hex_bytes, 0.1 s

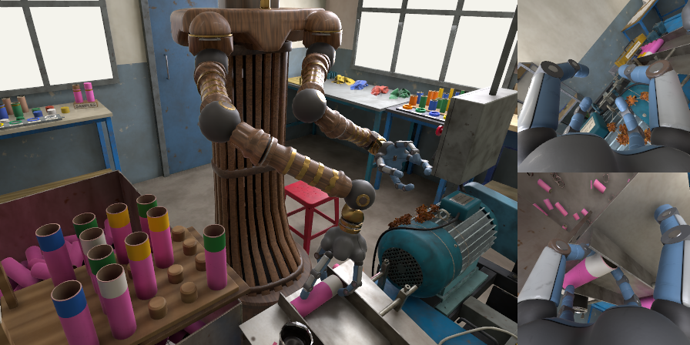R 222 738 741, -17 98 -14, 59 -1 -81, 47, tips 0 -33 178, 116 0 177, 0 34 179, -117 0 176. L 516 513 1012, 20 0 -98, -98 0 -20, 79, tips 0 50 179, 49 0 179, 0 -49 179, -49 0 179. Base. Camera 1598, 0 45 89, 100 -1 0

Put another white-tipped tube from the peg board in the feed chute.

7FF8007F3800800800C06800800800800800800800800800800800800800800800800800800985800800800800800800800800800800800800800800800
